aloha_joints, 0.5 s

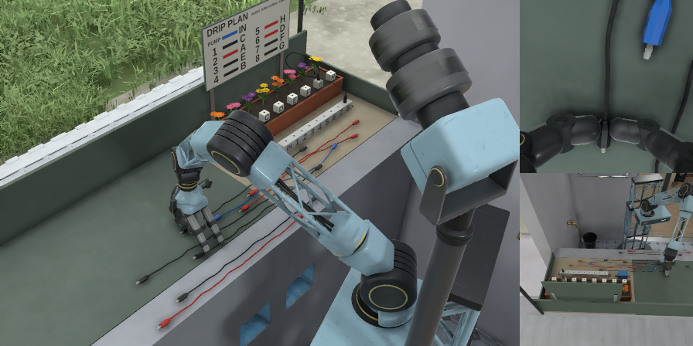R joints -17 44 -36 102 42 49 154, 724 -83 917, 1 10 -99, -96 26 2, 7, tips 0 -18 157, 30 122 159, 0 13 159, -30 121 160. Torso joints 517. Camera -88 957 2276, 36 -67 -65, -88 -47 0
[-0.290, 0.773, -0.629, 1.779, 0.731, 0.854, 2.681, 0.05, 0.000, -0.018, 0.157, 0.030, 0.122, 0.159, 0.000, 0.013, 0.159, -0.030, 0.121, 0.160, 0.517]

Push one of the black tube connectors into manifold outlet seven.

[-0.286, 0.769, -0.622, 1.791, 0.745, 0.828, 2.665, 0.00, 0.000, -0.001, 0.147, 0.030, 0.109, 0.169, 0.000, -0.013, 0.142, -0.030, 0.110, 0.168, 0.517]
